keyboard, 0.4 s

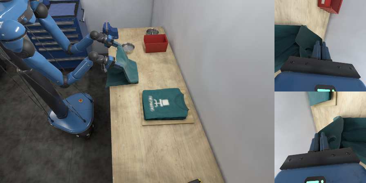R -104 877 870, 84 53 11, -52 85 -7, 9. L -137 877 1125, 84 53 12, 52 -85 7, 7. Base. Camera 1991, 2 81 58, 100 -3 0

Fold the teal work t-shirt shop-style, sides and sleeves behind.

R> a26 f22 s3 i1 l4 L> a27 f23 s4 i1 l4 x1
